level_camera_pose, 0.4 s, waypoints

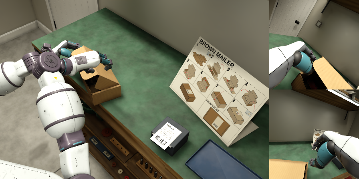R -160 774 850, 24 84 49, 92 -35 16, 42, tips 21 27 153, 30 89 155, 6 90 155. L -272 897 1093, 93 36 5, 2 9 -100, 0, tips 23 -47 153, 31 -68 154, 6 -64 154. Base. Camera 1866, -1 73 68, 100 1 0
R460693463524584549592465516042t500500500i500500500m500500500 L432724523593536505502509400000t500500500i500500500m500500500 B500500500

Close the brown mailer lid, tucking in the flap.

R454696490527593523579465550042i500499500 L432725524593536504501509400000t501477491i499514494m500506496
